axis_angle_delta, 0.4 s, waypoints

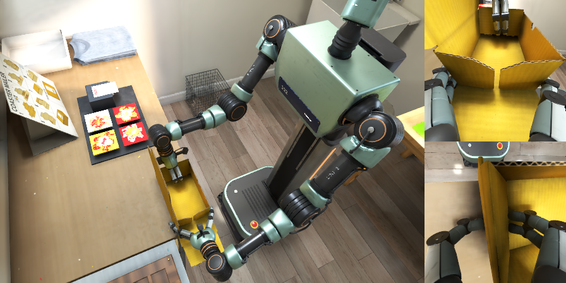R 543 -97 12, -15 25 -96, 5 97 24, 35, tips 0 -25 129, 12 27 130, -12 28 130. L 558 105 23, 3 -91 -42, -100 -2 -1, 126, tips 0 85 140, 12 -79 144, -12 -76 145. Base. Camera 700 420 1028, -30 -49 -82, -90 43 7

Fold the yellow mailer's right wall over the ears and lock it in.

right position: 0.0 0.0 -0.2; rotation: -0.94 0.22 -0.26 0.1; gripper: 3.1; thumb: 0.0 0.3 0.0; index: 0.0 -0.2 0.0; middle: 0.0 -0.3 0.0
left position: 0.0 0.0 -0.2; rotation: 0.03 -0.92 0.40 0.3; thumb: 0.0 -0.9 0.4; index: 0.0 0.3 0.2; middle: 0.0 0.8 0.3
base: 0.0 0.0 0.0
